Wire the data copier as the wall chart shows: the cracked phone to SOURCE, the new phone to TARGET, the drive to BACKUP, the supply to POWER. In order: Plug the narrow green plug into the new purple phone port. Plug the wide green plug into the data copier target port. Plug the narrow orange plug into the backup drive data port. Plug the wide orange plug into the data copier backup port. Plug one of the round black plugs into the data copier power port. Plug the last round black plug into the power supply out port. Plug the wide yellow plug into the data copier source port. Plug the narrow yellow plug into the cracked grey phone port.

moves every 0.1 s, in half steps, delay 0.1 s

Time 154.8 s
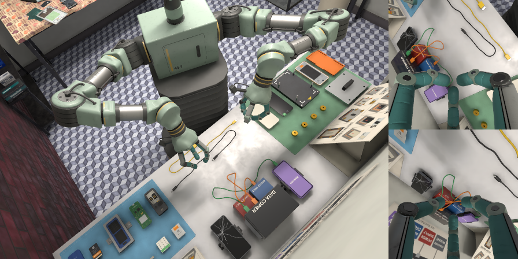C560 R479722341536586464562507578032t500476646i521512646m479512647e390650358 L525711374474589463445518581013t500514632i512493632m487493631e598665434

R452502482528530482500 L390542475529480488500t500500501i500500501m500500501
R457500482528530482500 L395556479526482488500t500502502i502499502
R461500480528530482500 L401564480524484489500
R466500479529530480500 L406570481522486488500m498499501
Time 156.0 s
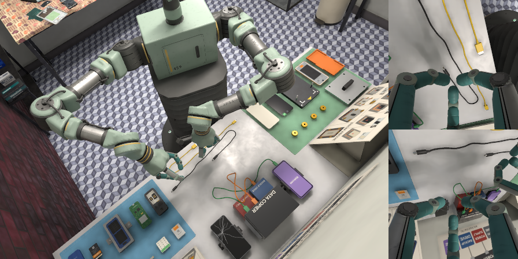C560 R460725329553584488584450522032t500476646i521512646m479512647e365664365 L484747364499600498426501568013t500514633i513493632m487493633e548668388

R490504494530526479500 L491540499
R492504497529524480500 L497518501
R497502501519516486500 L501502503500500500500
R501500503510508492500
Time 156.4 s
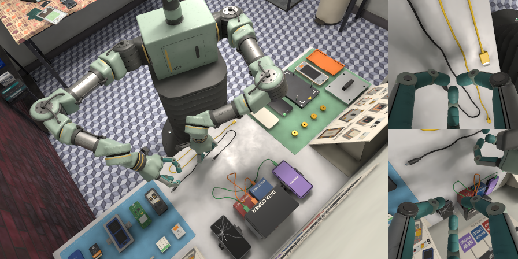C560 R458726327562578494578438499032t500476646i521512646m479512647e361669367 L481756363500600500426500567013t500514633i513493632m487493633e544674386

hold
hold
hold
hold
hold
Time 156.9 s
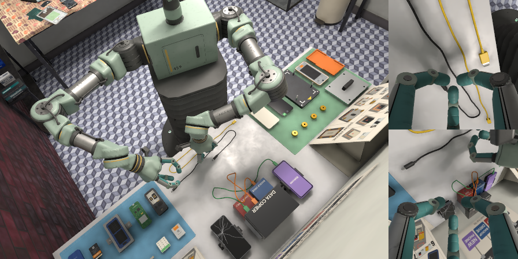C560 R458726327565576495576435493032t500476646i521512646m479512647e360670367 L481756363500600500426500567013t500514633i513493632m487493633e544674386

R504496505 L503496502
R506496506
L505498503
hold
hold
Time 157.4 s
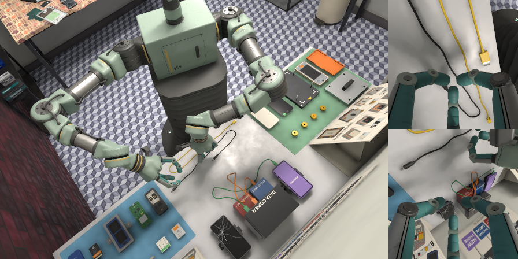C560 R458726328565576495576435493032t500476646i521512646m479512647e361670367 L482756363500600500426500567013t500514633i513493632m487493633e544674386

hold
L504520500
L507540497
L508548498e504552498
L506540499e501544498
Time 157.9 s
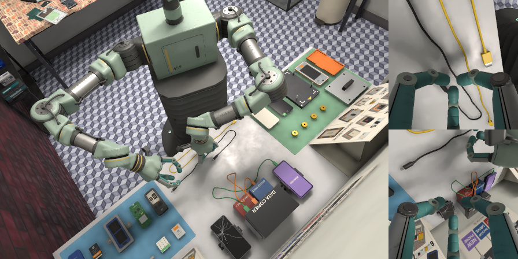C560 R458726328565576495576435493032t500476646i521512646m479512647e361670367 L482760363500600500426500567013t500514633i513493632m487493633e544677386

L503532502
L502526501
L501516503
hold
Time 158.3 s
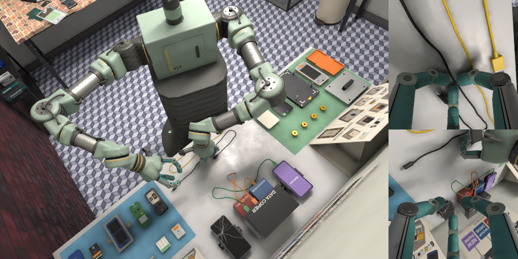C560 R458726328565576495576435493032t500476646i521512646m479512647e361670367 L483767362500600500426500567013t500514633i513493632m487493633e545683386

hold
Lt500496500i497502500m503502500
Lt500495500i496502500m504502500
hold
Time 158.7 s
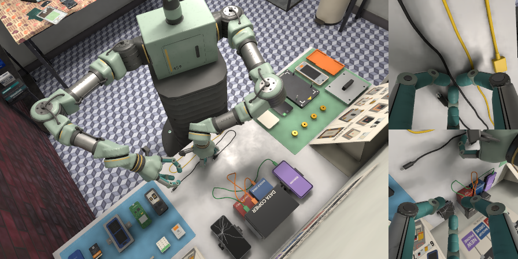C560 R458726328565576495576435493032t500476646i521512646m479512647e361670367 L483767362500600500426500567010t500512632i511493632m489494632e545684386

Lt500496501i496502501m504502501
Lt500496501i496502501m504502501
Lt500496501
Lt500495500i495503500m505503500
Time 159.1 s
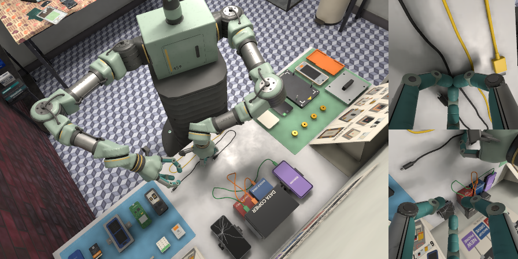C560 R458726328565576495576435493032t500476646i521512646m479512647e361670367 L483767362500600500426500567002t500508633i508495633m492495633e545684386

Lt500498499m501501499
Lt500497498i497502497m503502497
Lt500494496i493504495m507504495
Lt500492495i490506493m510506493
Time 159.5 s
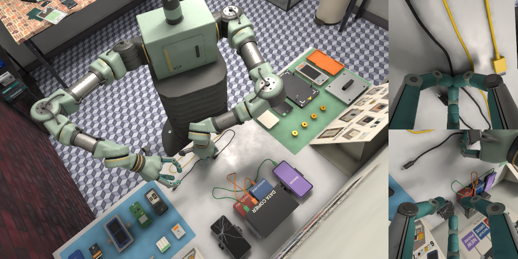C560 R458726328565576495576435493032t500476646i521512646m479512647e361670367 L483767362500600500426500567001t500507633i508496634m492495634e545683386

Lt500492495i490506493m511506493
hold
Li490506492
hold
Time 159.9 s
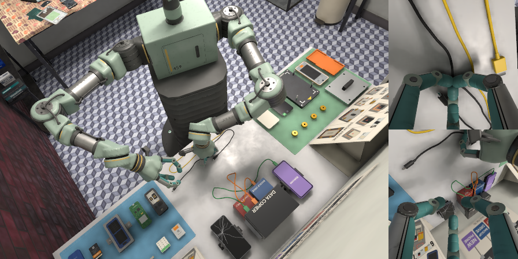C560 R458726328565576495576435493032t500476646i521512646m479512647e361670367 L483767362500600500426500567000t500506633i508495634m493495634e545683386

hold
L502496504t500490493i486508489m513508489
L502490504t500489492i485509488m515509488
L501478503499504502500i485509487m515509487
L501464503496508502500t500489491
L501450503493514503500
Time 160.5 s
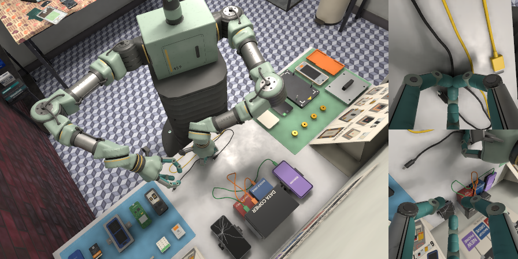C560 R458726327565576495576435493032t500476646i521512646m479512647e361670367 L483765362500600500427500568000t500506633i507495634m493495634e545682386

L502438504493518503500
L501424503493520503500
L502414504493522503500
L501400503493522503500
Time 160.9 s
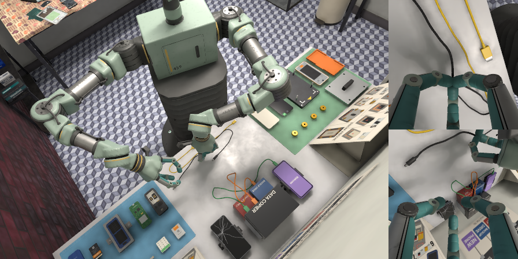C560 R458726328565576495576435493032t500476646i521512646m479512647e361670367 L483754362498600496434502575000t500506633i507495634m493495634e547676387

L502390504493522503500e520440517
L501380503492522505500
L502374504491524504500
L502370504491526504500
